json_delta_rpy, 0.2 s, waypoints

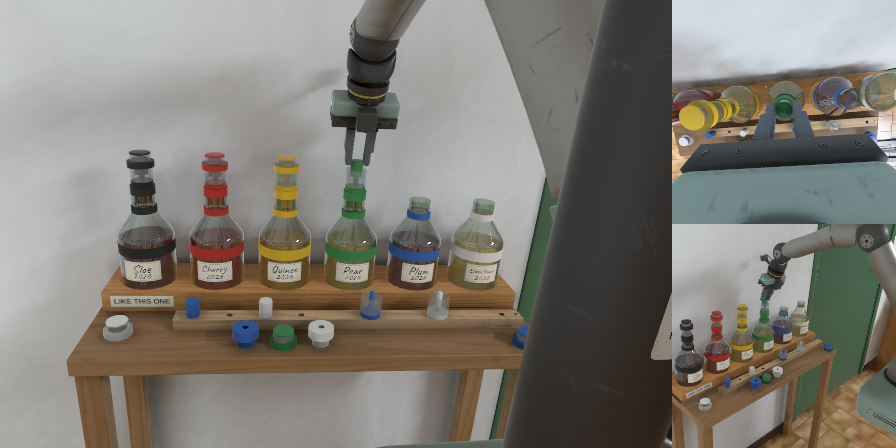R 665 107 1027, 34 -1 -94, -3 -100 0, 22. Base. Camera -205 273 1228, 92 -14 -35, -13 -99 6

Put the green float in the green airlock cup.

{"arm": {"position": {"x": 0.0, "y": 0.0, "z": -7.0}, "rotation": {"roll": 0.0, "pitch": 0.1, "yaw": 0.0}, "grip": 0.17}, "base": {"forward": 0.0, "left": -0.1, "turn_left": 0.0}}
